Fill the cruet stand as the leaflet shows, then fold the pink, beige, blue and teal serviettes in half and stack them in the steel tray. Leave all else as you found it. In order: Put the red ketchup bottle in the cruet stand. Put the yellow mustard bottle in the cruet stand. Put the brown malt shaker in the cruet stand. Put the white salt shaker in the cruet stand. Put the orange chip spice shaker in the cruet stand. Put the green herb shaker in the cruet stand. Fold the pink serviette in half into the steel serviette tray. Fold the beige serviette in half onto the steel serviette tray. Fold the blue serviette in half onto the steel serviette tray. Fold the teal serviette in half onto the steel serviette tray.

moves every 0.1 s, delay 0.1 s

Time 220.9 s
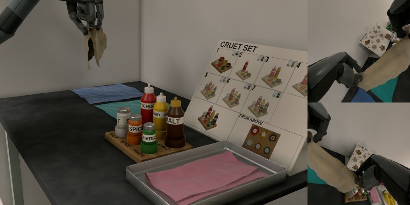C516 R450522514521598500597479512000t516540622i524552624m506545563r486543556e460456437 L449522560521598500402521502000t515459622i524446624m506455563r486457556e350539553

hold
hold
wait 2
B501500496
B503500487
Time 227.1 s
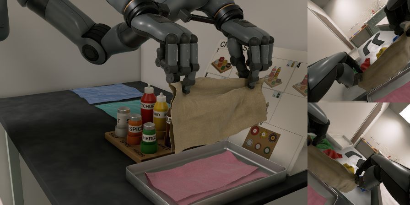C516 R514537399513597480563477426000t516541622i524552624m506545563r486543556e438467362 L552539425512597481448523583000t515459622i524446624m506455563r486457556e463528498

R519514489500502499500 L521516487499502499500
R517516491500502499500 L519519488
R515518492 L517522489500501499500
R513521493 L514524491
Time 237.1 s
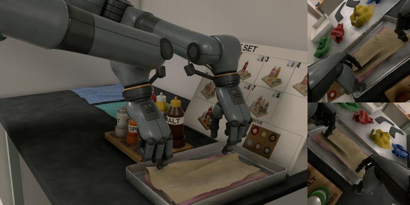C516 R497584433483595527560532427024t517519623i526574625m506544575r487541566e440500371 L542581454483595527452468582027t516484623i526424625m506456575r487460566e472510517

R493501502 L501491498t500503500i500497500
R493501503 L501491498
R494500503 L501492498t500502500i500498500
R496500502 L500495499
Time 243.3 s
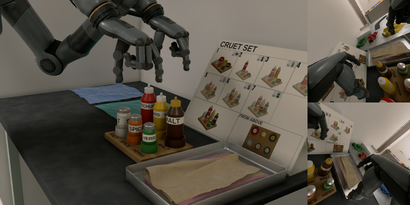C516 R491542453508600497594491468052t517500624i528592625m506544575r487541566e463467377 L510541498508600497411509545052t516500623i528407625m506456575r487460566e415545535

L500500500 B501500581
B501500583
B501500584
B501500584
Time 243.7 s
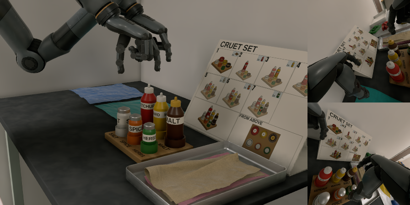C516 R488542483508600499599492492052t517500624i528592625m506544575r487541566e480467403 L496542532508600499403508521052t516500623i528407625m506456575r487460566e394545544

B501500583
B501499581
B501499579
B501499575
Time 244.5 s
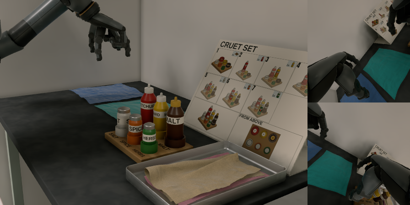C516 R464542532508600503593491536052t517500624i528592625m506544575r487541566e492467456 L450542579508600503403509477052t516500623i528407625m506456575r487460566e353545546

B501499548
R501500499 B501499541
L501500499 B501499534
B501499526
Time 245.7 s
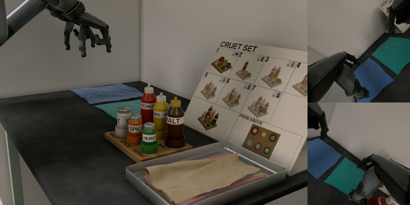C516 R451542547507600504585491551052t517500624i528592625m506544575r487541566e491467476 L429542591508600504408509462052t516500623i528407625m506456575r487460566e339545543

R502506508500499501500 L502506507500499501500
R504509513 L504509512501498501500
R505511518501498502500 L505512516501498501500
R506515523501497503500 L506515520501498502500
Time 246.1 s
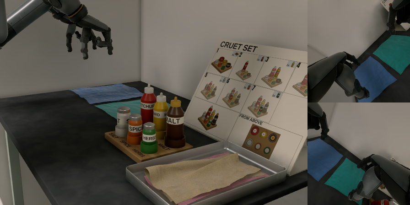C516 R453545552506600504585493553052t517500624i528592625m506544575r487541566e490470478 L431545596506600504409508460052t516500623i528407625m506456575r487460566e340544544

R506518526501497503500 L507518524502498503500
R508520529502497503500 L509520527502497503500
R508521531502497503500 L509521528502497502500
R509521532502497504500 L509522528502497502500
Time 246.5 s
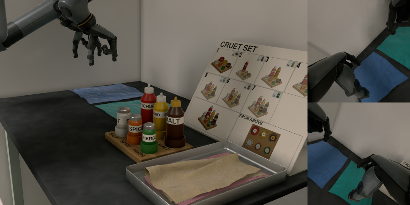C516 R455554564501600506582496556052t517500624i528592625m506544575r487541566e488476482 L434554607502600507410505456052t516500623i528407625m506456575r487460566e344542547

R509522532502497504500 L509523529502496503500
R508522532502497503500 L510522529502496503500
R508522531501497503500 L510522528502497502500
R508524529501497503500 L509524525502497502500
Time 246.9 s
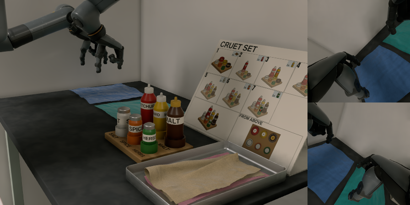C516 R459565580494600507580500560052t517500624i528592625m506544575r487541566e484483488 L438565622497600509413501451052t516500623i528407625m506456575r487460566e350537551

R508527527502497503500 L508527522502497502500
R509530524502497502500 L507529520502498501500
R509531522502497502500 L507530519502498501500
R507529519 L507528517502498501500
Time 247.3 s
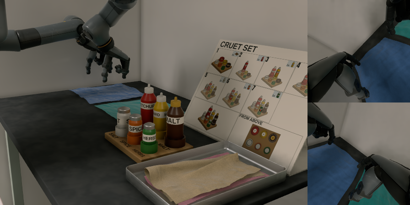C516 R462576589491599508577502563052t517500624i528592625m506544575r487541566e478492493 L441576630494599510415500448052t516500623i528407625m506456575r487460567e357533554

R506526517501498501500 L506525513502498501500
R504522511501498501500 L504521509
R502519505 L502518504
R500514502 L501513501
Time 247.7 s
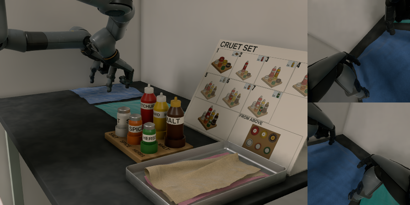C516 R464587595489599509576503565052t517500624i528592625m506544575r487541566e473499496 L443586634493599512416500446052t516500623i528407625m506456575r487460567e362530554

R500509501 L500509500
R500504500 L500504500
R500501500
R500500500
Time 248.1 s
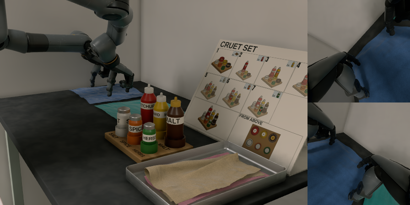C516 R464589595489599509576502565052t517500624i528592625m506544575r487541566e471501497 L443588634493599512416500446052t516500623i528407625m506456575r487460567e363530554

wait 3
R500501501 L500502501
R500503502 L500503501
R500504502 L501504501
R500504502 L500504501
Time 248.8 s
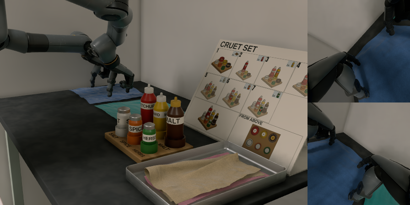C516 R464590595489599509576502565052t517500624i528592625m506544575r487541566e470501498 L443589635493599512416500446052t516500623i528407625m506456575r487460567e364529554

R500504501 L500503501
R500504500 L500503500
R500503499 L500502500
R500503500 L500502500
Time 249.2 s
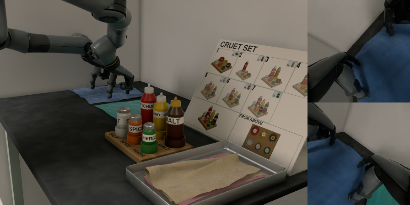C516 R464592596489599509576502565052t517500624i528592625m506544575r487541566e469502498 L443591635493599512416500446052t516500623i528407625m506456575r487460566e365529554

R500503500 L500502500
L500502499
hold
hold
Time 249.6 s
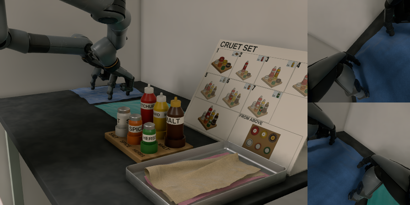C516 R464593596489599509576502565052t517500624i528592625m506544575r487541566e469503498 L443591635493599512416501446052t516500623i528407625m506456575r487460566e365529554

hold
R500501500 L500502500
R500502500
hold
hold
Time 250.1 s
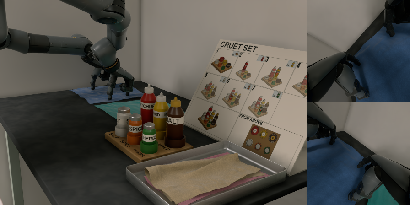C516 R464593596489599509576502565052t517500624i528592625m506544575r487541566e469503498 L443591635493599512416501446052t516500623i528408625m506456575r487460567e365529554

Li500499500
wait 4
R501501501
hold
hold
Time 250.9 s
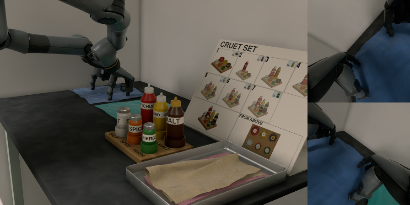C516 R464593596489599509576502565052t517500624i528592625m506544575r487541566e468503498 L443591635494599512416501446052t516500623i528408625m506456575r487460566e365529554

hold
R501501500 L500502500
R501502500 Li500498499
R500502500
Ri500501500
Li500499500
hold
Rt500502500i500499500 Lt501499500i500502500
R500502499t501506501i500494501 L499502500t501498500
R499502499t501513501i499487501m500500497r500500497 L498502499t500497500i499504500
R498502498t501522500i498477500 Lt500496501i500506501m500500499
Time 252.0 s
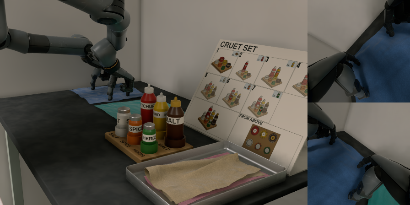C516 R464593596490599510576502565050t517502624i528592625m506544575r487541566e468503498 L443592635494599512416501446051t517499623i528407624m506456575r487460567e364529554

Rt501526498i498474498m500500497r500500497 L497501499t500491501i499512501m500500498r500500498
R498503498t501522497i498477496m500500497r500500497 L497501498t500484500i498520500m500500497r500500497
R497504498t501518496i499481495m500500497 L497502499t500484499i498519499m500500497r500500497
R499503498t500507498i500496498m500500499r500500499 L497503499t501479497i498523497m500500497r500500497
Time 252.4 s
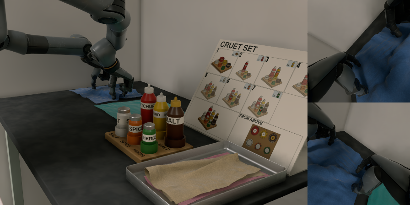C516 R463593595489599509576502565012t518526623i525564623m506544570r487541562e469503498 L442591634494599512416501446033t517487624i527419625m506456573r487460564e363530553

R499502499t500496500i501507501m500500503r500500503 L497503499t500506499i501495500m500500503r500500503
R499501499t499482502i502520503m500500505r500500505 L497502499i501488501
R498501498t498489502i501510503m500500505 L496502499t499508501i501489502
R498502498t498485502i501511502 L497502499t499504501i501488501m500500501
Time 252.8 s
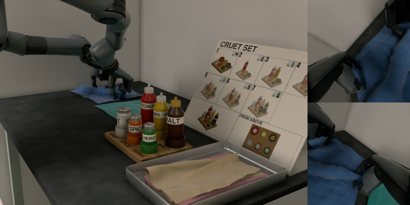C516 R462593594489599509576502565022t517520623i526573624m506544574r487541566e469503498 L441591633493599512416501446031t517487623i526423625m506456575r487460566e362531553

R498503499t499492501i501505501m500500501 Lt500499500i501492500
Rt500493500i501508500 L499503500t500499500
R499503499t500496500i501505501 L498503500t500496500i500501500
R498503499 L498503499t501495500i500504500
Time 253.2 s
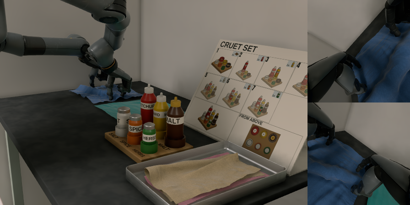C516 R462593594489599509576502565029t517515624i526577625m506544575r487541566e470503497 L440591633493599512416501446033t517486624i527418625m506456575r487460567e360532552

R498503499t500502500i500499500 L498502499t501489499i499512499m500500497r500500497
R498503499t501507499i500496499 L498503499t501483497i498520497
R498503498t501516498i499486497m500500497r500500498 L497503500t502476494i498527494m500500497r500500497
Rt502524496i498477495r500500497 L497502500t499506501i500499501m500500502r500500502
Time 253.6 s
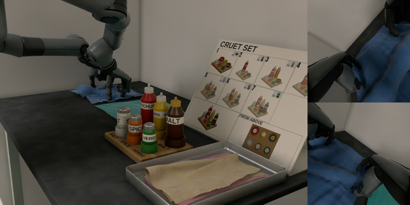C516 R461593593489599510576502565025t517518623i526575624m506544574r487541566e470502497 L440592632493599512416501446006t518468621i525436622m506456572r487460564e359533552

Rt502525495i498476494m500500497 Li501488503
Rt500493501i501509502m500500502r500500502 Li502482504
Li501486502
Rt498482503 Li501488501
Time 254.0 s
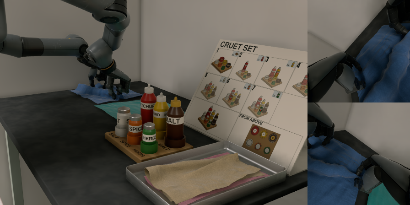C516 R461594593489599509576502565006t518532621i525564623m506544573r487541565e470503497 L439591632493599512416501446021t517481624i526429625m506456575r487460566e359533552

R500502500t499488501i501508501
Rt499492501i501506501 Li501492500
Rt499493501i501506501
hold
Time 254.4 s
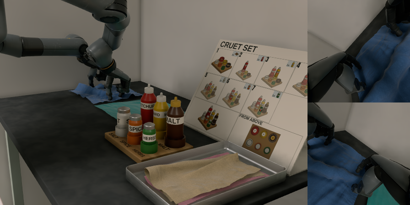C516 R461593593489599509576502565024t517518623i526573624m506544575r487541567e470502497 L439591632493599512416501446026t516482624i526423625m506456575r487460566e359533552

Li500496501
Ri500504501 Li500497501
hold
Ri500503501 Li500498500
Rt499499499
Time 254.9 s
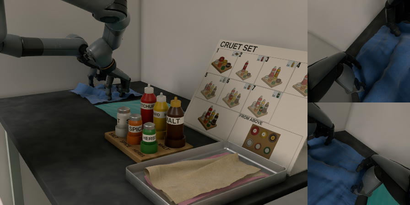C516 R461593593489599509576502565029t516515624i526575625m506544575r487541567e470502497 L439591632493599512416501446026t516482624i526423625m506456575r487460566e359533552

Rt500500499i500502500 Li500499500
Rt500503500
Rt501503500 Li500499500
Li500500501
R501502500t500503500i500502500 Lt500502500i500498500
R501500501t500502500 L502503501499500501500
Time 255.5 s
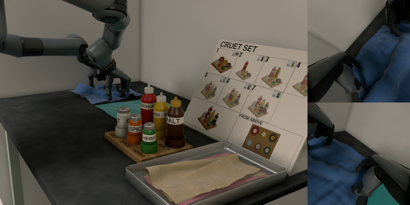C516 R461593593489599510576502565026t517517624i526575625m506544575r487541567e470502497 L439591632493599512416501446025t516482624i526424625m506456575r487460566e359533552

R502498502t500499500i500503500 L502503501t500504500i500495500
R502496502 L503502501
R502496502t500495500i500504500 L503502502t501504500i501491500
R502497502t500495500 L503502502500500501500t500503500i501490500
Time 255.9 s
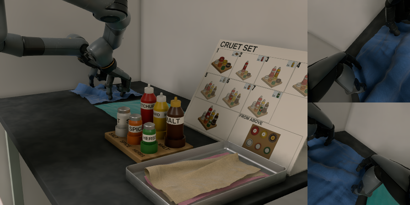C516 R461592593489599509576502565028t517517624i526578625m506544575r487541567e471502497 L440591633493599512416500446029t516485624i526424625m506456575r487460566e361532553

R502498502t500495500 L503502502i501490500
R502499502t500496500i500503500 L503502502499500501500t500503500i501490500
R502500502t500496500i500503500 L503502501t500504500i501490500
R501500502t500496500i500504500 L503502501t500504500i501488500
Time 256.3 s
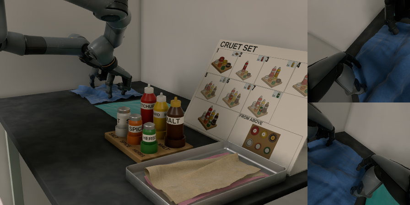C516 R462591594489599509576502565035t517511624i527582625m506544575r487541567e471502497 L441591634492599511416499446035t517489624i527418625m506456575r487460566e362531553

R501500502 L503502502500500501500t500503500
R502500502t500496500i500503500 L503502502t500504500i501491500
R502501502t500496500i500504500 L503503502t500505500i501490499
R502501502t500496500 L503503502499500501500
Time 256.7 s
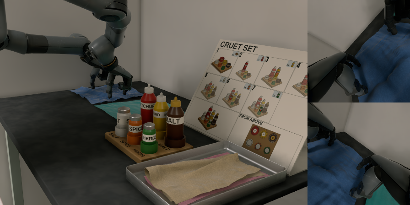C516 R463591595489599509576502565043t516506624i527586625m506544575r487541567e470502498 L442591634492599511416499446045t517494624i527410625m506456575r487460566e364529554

R502501502t500496500i500504500 L503503502t500504500i501490499
R503501502i500503500 L504502501
R502502501t500496500i500505500 L503502501t500504500i501492499
R502503501 L504502501
